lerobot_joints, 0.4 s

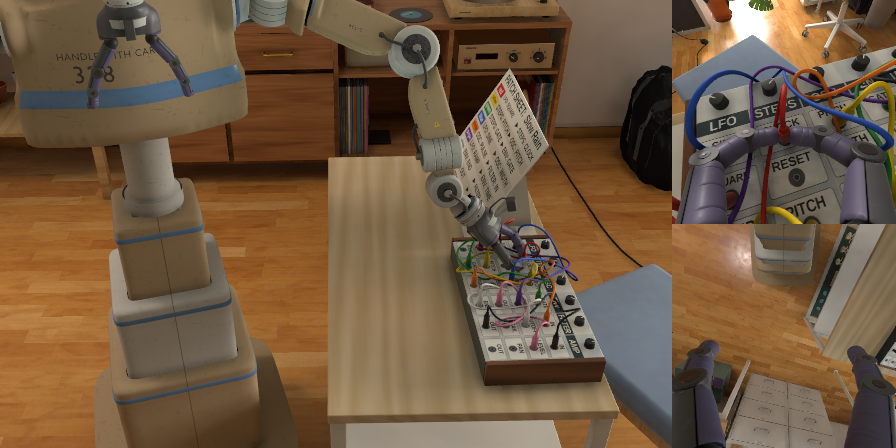R joints 142 -13 -95 78 -84 52 91, 285 12 1239, 0 0 -100, 0 100 0, 126, tips 0 -74 146, 0 74 147. L joints 56 62 -117 66 -13 -41 -115, 361 708 800, 36 66 -66, 87 -49 -1, 6, tips 0 12 129, 0 -11 130. Torso joints 579. Base. Camera 1421 9 1732, -79 22 -57, 28 96 -2
{"right_j1.pos": 141.8, "right_j2.pos": -12.6, "right_j3.pos": -95.1, "right_j4.pos": 78.2, "right_j5.pos": -84.0, "right_j6.pos": 52.5, "right_j7.pos": 91.3, "right_grip.pos": 100, "right_thumb_x.pos": 0.0, "right_thumb_y.pos": -74.4, "right_thumb_z.pos": 146.1, "right_index_x.pos": 0.0, "right_index_y.pos": 73.6, "right_index_z.pos": 146.7, "left_j1.pos": 55.8, "left_j2.pos": 62.3, "left_j3.pos": -117.1, "left_j4.pos": 66.2, "left_j5.pos": -12.6, "left_j6.pos": -41.0, "left_j7.pos": -114.7, "left_grip.pos": 4, "left_thumb_x.pos": 0.0, "left_thumb_y.pos": 11.5, "left_thumb_z.pos": 128.6, "left_index_x.pos": 0.0, "left_index_y.pos": -10.7, "left_index_z.pos": 129.6, "t1.pos": 579.0, "forward.pos": 0.0, "left.pos": 0.0, "turn_left.pos": 0.0}

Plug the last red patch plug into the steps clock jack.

{"right_j1.pos": 141.8, "right_j2.pos": -12.0, "right_j3.pos": -94.5, "right_j4.pos": 79.1, "right_j5.pos": -84.1, "right_j6.pos": 52.1, "right_j7.pos": 91.9, "right_grip.pos": 100, "right_thumb_x.pos": 0.0, "right_thumb_y.pos": -74.4, "right_thumb_z.pos": 146.1, "right_index_x.pos": 0.0, "right_index_y.pos": 73.6, "right_index_z.pos": 146.7, "left_j1.pos": 55.7, "left_j2.pos": 62.2, "left_j3.pos": -117.2, "left_j4.pos": 66.2, "left_j5.pos": -12.3, "left_j6.pos": -41.2, "left_j7.pos": -114.8, "left_grip.pos": 16, "left_thumb_x.pos": 0.0, "left_thumb_y.pos": 18.5, "left_thumb_z.pos": 130.6, "left_index_x.pos": 0.0, "left_index_y.pos": -19.8, "left_index_z.pos": 131.0, "t1.pos": 579.2, "forward.pos": -0.1, "left.pos": 0.0, "turn_left.pos": 0.0}
